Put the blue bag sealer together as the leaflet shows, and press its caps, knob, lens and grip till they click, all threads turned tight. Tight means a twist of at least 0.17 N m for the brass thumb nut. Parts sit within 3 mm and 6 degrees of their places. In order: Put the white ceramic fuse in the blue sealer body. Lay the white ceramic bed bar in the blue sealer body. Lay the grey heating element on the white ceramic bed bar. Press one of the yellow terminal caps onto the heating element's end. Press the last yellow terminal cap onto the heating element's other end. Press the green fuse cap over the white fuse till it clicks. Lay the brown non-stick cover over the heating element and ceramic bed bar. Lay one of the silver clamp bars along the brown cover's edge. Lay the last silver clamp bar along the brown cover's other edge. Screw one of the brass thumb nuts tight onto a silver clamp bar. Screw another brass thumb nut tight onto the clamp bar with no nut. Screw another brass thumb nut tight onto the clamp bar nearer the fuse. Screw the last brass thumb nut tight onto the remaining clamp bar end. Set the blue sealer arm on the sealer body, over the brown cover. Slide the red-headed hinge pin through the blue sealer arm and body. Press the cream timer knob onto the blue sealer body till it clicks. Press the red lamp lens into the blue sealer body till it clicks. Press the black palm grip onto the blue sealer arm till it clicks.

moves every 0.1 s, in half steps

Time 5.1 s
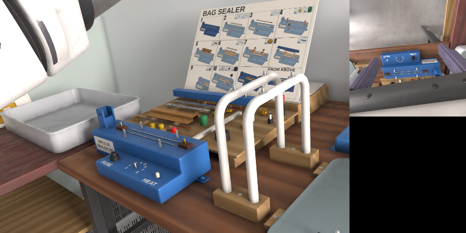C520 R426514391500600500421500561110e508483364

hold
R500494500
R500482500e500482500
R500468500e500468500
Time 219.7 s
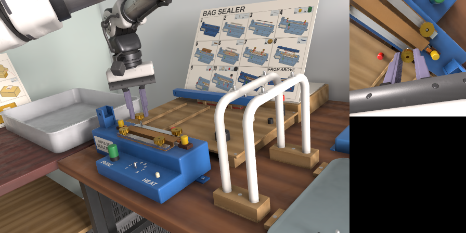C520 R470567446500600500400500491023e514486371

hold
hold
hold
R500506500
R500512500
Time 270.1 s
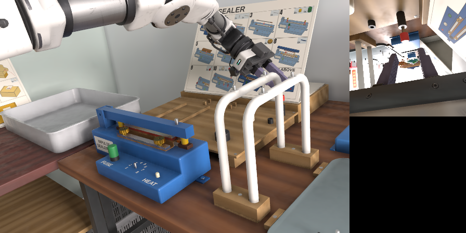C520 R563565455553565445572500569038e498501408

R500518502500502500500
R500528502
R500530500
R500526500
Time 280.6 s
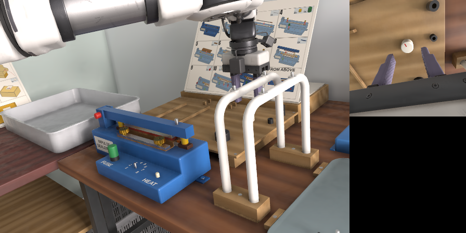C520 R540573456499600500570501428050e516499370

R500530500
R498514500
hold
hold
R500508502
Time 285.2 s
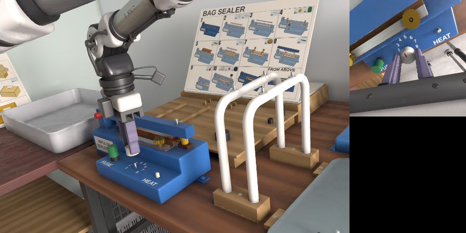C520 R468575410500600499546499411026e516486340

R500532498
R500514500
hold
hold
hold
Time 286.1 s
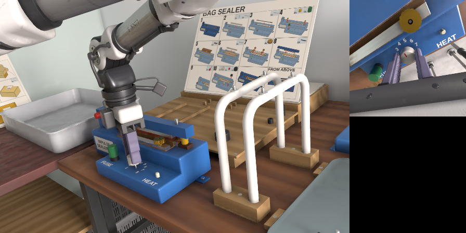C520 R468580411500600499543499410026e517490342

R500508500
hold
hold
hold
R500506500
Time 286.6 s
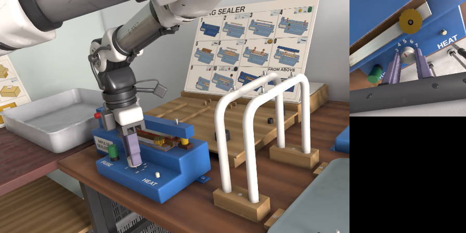C520 R468581411500600500543499410026e517490342

R500512500
R500516500
R500516500
R500514500
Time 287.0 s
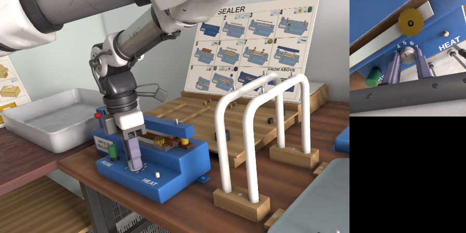C520 R468583411500600500543500410026e517492342

R500516500
R500518500
hold
R500510500
R500504500
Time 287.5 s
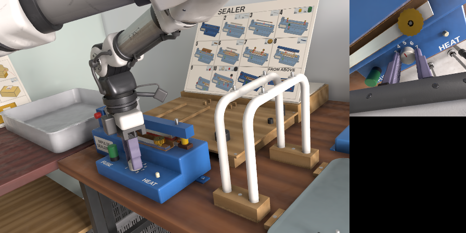C520 R468583411501600500543499410026e517492342

R500498500
R500494500
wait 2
R500496500
R500498500500500500510
R500500500500500500509
hold
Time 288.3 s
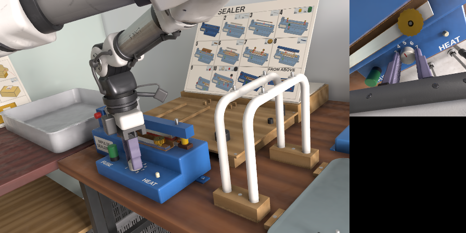C520 R468583411500600500543500410026e517492342

hold
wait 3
R500500500
hold
hold
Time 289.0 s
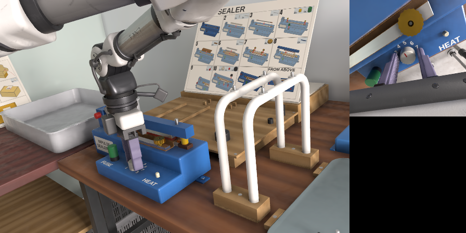C520 R468583411500600500543500410035e517492342

R500482500
R500462502
R503432506
R508412517500500500497
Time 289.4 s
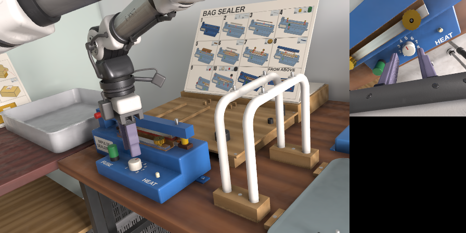C520 R469572412500600500543500410035e516487341

R521412542
R534428569
R546458589
R551482599500502500500
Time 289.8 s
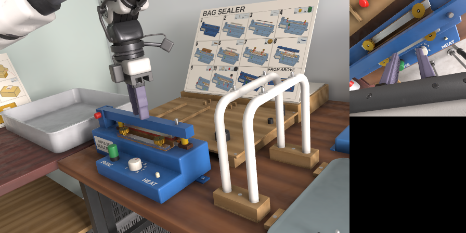C520 R476560426500600499543500410032e515480346

R554498603
R552506601
R549528595
R543550582
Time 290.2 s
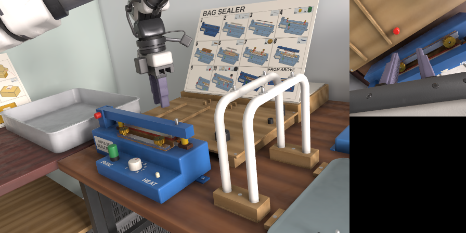C520 R486563447499600499543499410032e515484362

R531566557
R517568530e503548528
R507554511
R504536502
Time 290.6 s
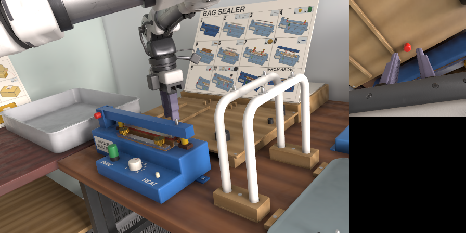C520 R489575453499600499542499409032e516493370

R500518500
hold
R500500500
hold
R500500500500502500500
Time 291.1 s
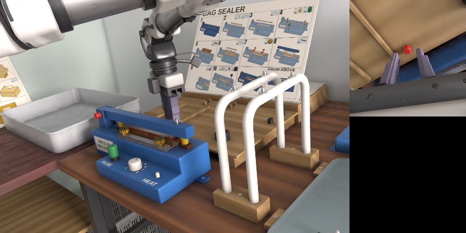C520 R489576453500600500542500409032e516494370

R500508500
R500518502500502500500
R500526502
R498528500
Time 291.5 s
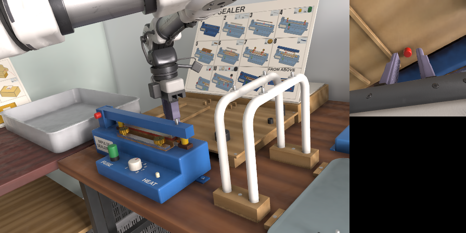C520 R489580453500600499541500409032e516496371

R500524500
R500516500
R500508500
hold
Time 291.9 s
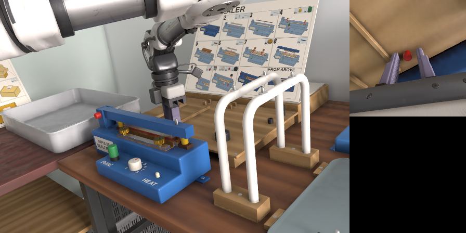C520 R489583453500600500541500409032e516497371

hold
R500500500500500500468
hold
hold
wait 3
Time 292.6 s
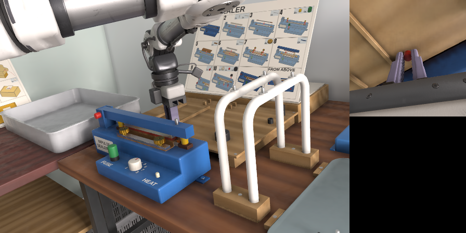C520 R489583453500600500541500409015e516498371

hold
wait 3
R500486500
R500466500
R500438498
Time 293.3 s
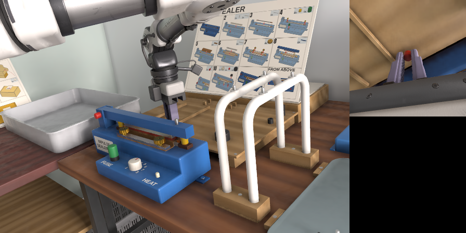C520 R489580453500600500541500409015e516496371

R499416492
R497408474
R493414453500502500500
R488438427
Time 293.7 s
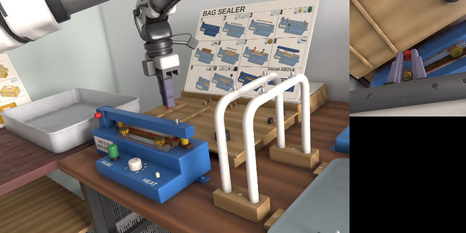C520 R489562448500600500541500409015e516485363

R486462407
R484484397
R484496393
R484502393e488496397
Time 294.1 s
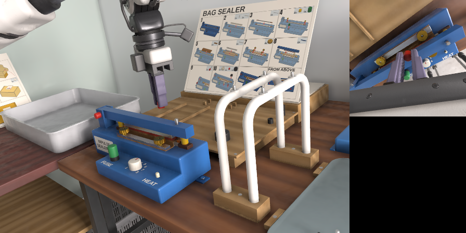C520 R486557427501600500540500409015e515479344

R484504393
R482514395498502502500
R485530403
R487556423
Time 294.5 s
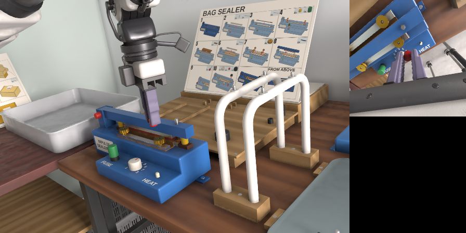C520 R483560405500600500540500408015e510480322

R492574445
R494576468
R498566486
R500548496
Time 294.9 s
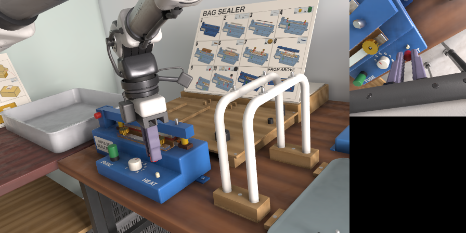C520 R481575398500600499540500408015e510487317

R500530500
R500514500
hold
hold
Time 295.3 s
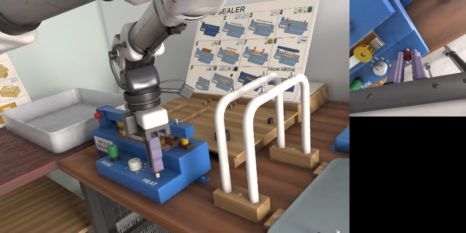C520 R481579397500600500540500408015e511489318

hold
R500504502
R500510502
R500512502
R500510500
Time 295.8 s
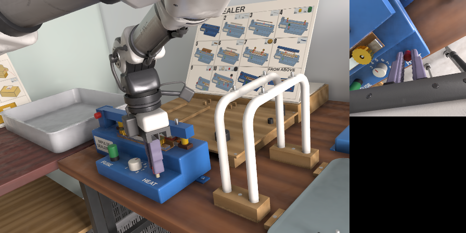C520 R482581398500600499540499408015e512490319

R500506500
hold
hold
hold
R500508500
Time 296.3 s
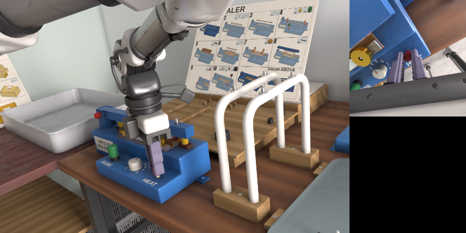C520 R482582398500600499540499408015e512491319

R500516500
R500518500
R500518500
hold
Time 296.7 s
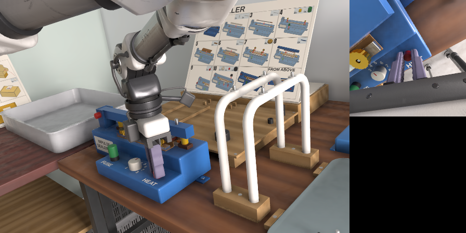C520 R481583398500600500540500408015e512492320

hold
R500510500
R500504500
R500498500
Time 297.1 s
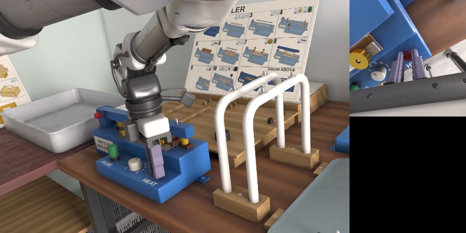C520 R481583398500600500539500408015e512492320

R500494500
hold
hold
R500496500
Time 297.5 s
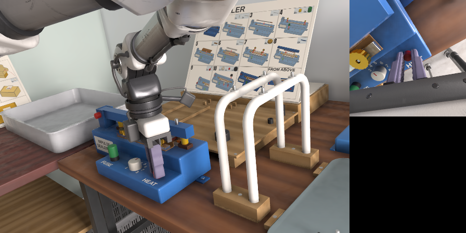C520 R481583398500600499539500408015e512492319

R500498500500500500510
R500500500500500500509
hold
hold
hold
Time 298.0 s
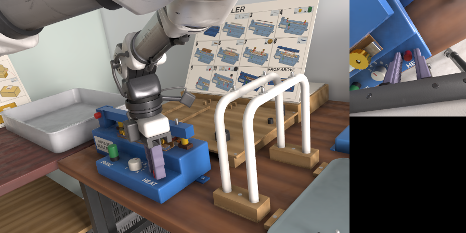C520 R481583398500600499539499408024e512492320

hold
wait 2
R500484500
R500464500
R502434502
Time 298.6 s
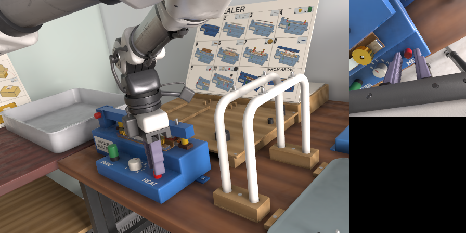C520 R481580398500600499540500408024e511489319

R507414507
R523408522e487456493
R540416536500500500534
R560442554
